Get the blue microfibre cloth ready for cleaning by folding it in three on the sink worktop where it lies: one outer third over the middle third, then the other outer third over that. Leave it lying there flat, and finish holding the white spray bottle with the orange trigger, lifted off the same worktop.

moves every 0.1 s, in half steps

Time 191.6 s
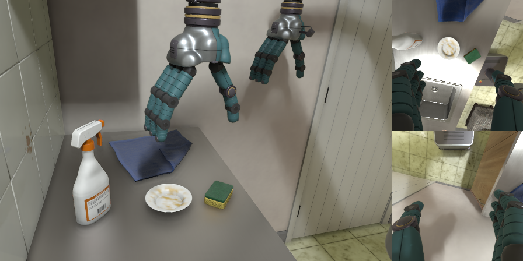C523 R590560551501600500413500450202t500381732i537616735m500616735r463616735e682431503 L501568427500600500587500550202t500620732i537383734m500383734r463383734e580412383

R503496499 L503496499
Li500497499r500497499
Li500483493r500483493
Li500472487r500472487
Li500463478r500463478
Li500474482r500474482
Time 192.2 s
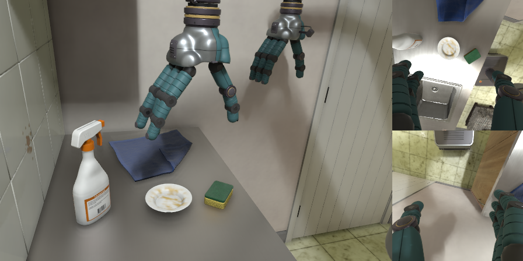C523 R590560551501600499413500450202t500381732i537616735m500616735r463616735e682431503 L500568427500600500586500550202t500620732i537361725m500383734r463361725e580413383

Li500481485r500481485
hold
Li500495496r500495496
hold
Ri500504499r500504499
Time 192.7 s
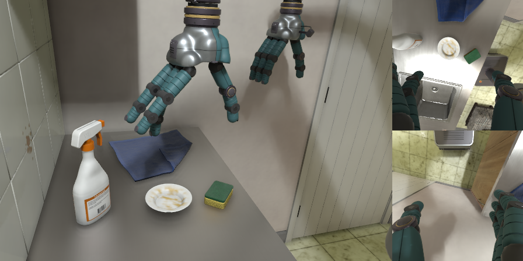C523 R590560551501600499413500450202t500381732i537617735m500616735r463617735e682431503 L500568427500600500586500550202t500619732i537336706m500383734r463336706e580413383

Ri500517493r500517493
Ri500527487r500527487
Ri500531483r500531483
Ri500522486r500522486
Ri500520485r500520485
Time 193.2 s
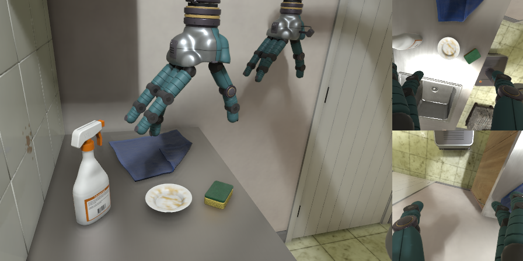C523 R590560551501600499413500450202t500381732i537653716m500616735r463653716e682431503 L500568427500600500586500550202t500619732i537336706m500383734r463336706e580413383

Ri500514489r500514489
hold
Rt500501500 Lm500501500
R499500497t500506500m500494500 L503498502502502501500t500494500m500506500
R494502494501498503500t500511500m500489500 L501500505503502502500t500488500m500512500
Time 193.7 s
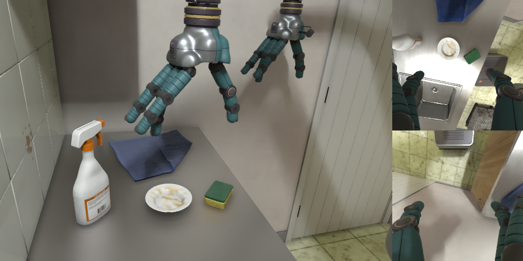C523 R590560551501600499413500450199t500384732i537663708m500612735r463663708e682431503 L500568427500600501587500550199t500615732i537336706m500388735r463336706e580413383

R484506491499498506500t500511500m500489500 L499504509505504503500t500489500m500512500
R476508489499496509500t500509499m500489499 L496508514510508503500t500491500m500511500
R468514484499494509500t500507499m500489499 L492512521511510504500t500493500m500511500
R458518481500494512500t500506500m500489500 L489516526515510506500t500494500m500511500
R453520478499494513500t500507500m500488500 L486518529515510506500t500494499m500511499
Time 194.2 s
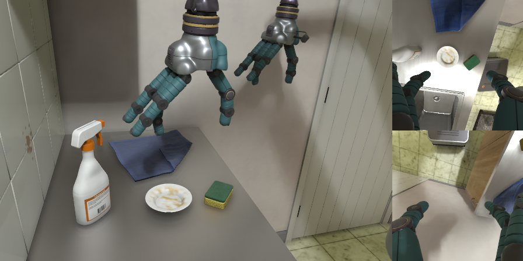C523 R580564547493600499416494447167t500398732i537663708m500593735r463663708e680433504 L498572433497599510590499543166t500602733i537336706m500407735r463336706e578414383

R455518479501494514500t500508500m500487500 L485516530516512509500t500493499m500511500
R453518478501492514500t500508500m500488500 L481514533516512509500t500492499m500512500
R454516476501492514500t500508500m500488500 L481514533514512508500t500491500m500513500
R453516478501492514500t500508500m500488500 L478514534514510508500t500491500m500512500
R453516478501492514500t500509500m500488500 L477514535514510508500t500491500m500512500
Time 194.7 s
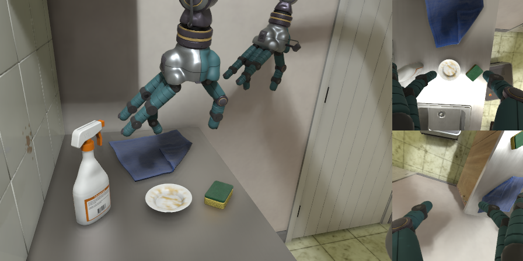C523 R567570541483598498421485441135t500410732i537663708m500574734r463663708e677436505 L491577442493597522595500532136t500590732i537336706m500426734r463336706e573417383

R454516476499492513500t500510500m500488500 L475514536513510510500t500491500m500512500
R453516473499494513500t500510500m500488500 L474514538513512510500t500490500m500512500
R454514476501494514500t500510500m500488500 L472514537513510510500t500490500m500512500
R453516473501492514500t500510499m500488500 L471512539513510510500t500489500m500512500
R453514473501492514500t500511500m500488500 L473512540511510509500t500489500m500512500
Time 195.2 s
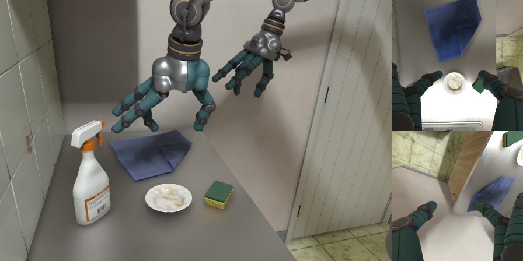C523 R554575535473596497427477436103t500424732i537663708m500555734r463663708e673440506 L483582452489594532597504522103t500576732i537336706m500445734r463336706e566423383

R455516474501492514500t500510500m500488500 L468510539510510510500t500490500m500512500
R454514476502492513500t500511500m500488500 L467512541508510509500t500490500m500512500
R455516474500492512500t500512500m500495500 L466512543508510509500t500488500m500505500
R451514472502492513500t500512500m500496500 L466512543508510509500t500488500m500505500
R453516473502492513500t500512500 L466512543508508509500t500488500
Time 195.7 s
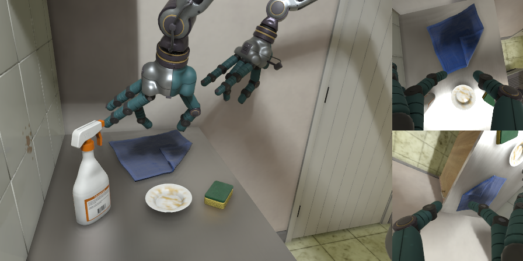C523 R540580528464593496434471431074t500440732i537663708m500543734r463663708e668446507 L474586464486591539599509512074t500560732i537336706m500457735r463336706e558430385

R455516474502492513500t500512500 L469512542506508510500t500488500m500502500
R457514475502492513500t500512500 L468512544506508510500t500488500
R457516475500492512500t500502499i500501499m500495499r500501499 L467510546506508510500t500497499i500501501m500505499r500501501
R455516474503492511500t500510498i500497502m500482496r500497502 L466512543506508510500t500490498i500507506m500517496r500507506
R455518474503492511500t500505500i500502498m500501500r500502498 L466512543504508509500t500495500i500500499m500499500r500500499
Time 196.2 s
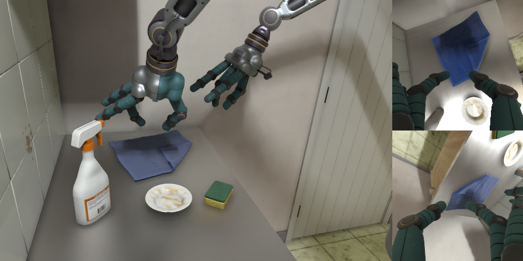C523 R527585522457590494442467425050t500453731i537658712m500532732r463658712e662452508 L464591475483589544599516505050t500546731i537339710m500468732r463339710e551439388

R453516473503492511500t500507499i500502498m500496499r500502498 L466512543504508509500t500492499i500502502m500505499r500502502
R456518477501492510500t500501501i500506494m500510502r500506494 L466512543504508509500t500499501i500496497m500491502r500496497
R456516477503492511500i500506494r500506494 L468512544502508508500
R457518478503492511500i500506494r500506494 L468512544502506508500
R456518477503494511500i500506494r500506494 L470512545501506510500
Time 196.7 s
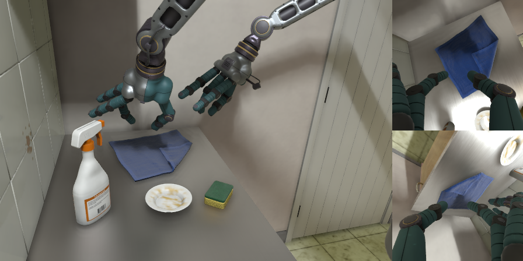C523 R514591516450587493450465421057t500456732i537658712m500541734r463658712e656460508 L455595487482587546598521497056t500544732i537336707m500459734r463336707e544449394

R455520479504494509500 L470514545501508510500
R454520476504492509500 L470512548499508509500m500499500
R453520478504492509500i500507494r500507494 L471514546499506509500
R455522479503492511500i500507494r500507494 L473514547499506509500
R455522479504492509500 L474516545499506509500
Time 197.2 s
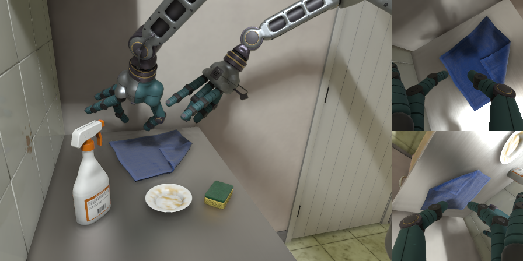C523 R501597511445583491458464417057t500456732i537663708m500542734r463663708e648471506 L446600499481586547596527490057t500544732i537336707m500459734r463336707e539460403

R454522480504492509500i500503497r500503497 L472516544498506508500
R453520478504492509500 L475516543498506508500
R455524481504494509500 L477516544498506508500
R455524481504494509500r500503497 L479516545495506509500
R455524481504492509500r500504496 L479516545495506509500
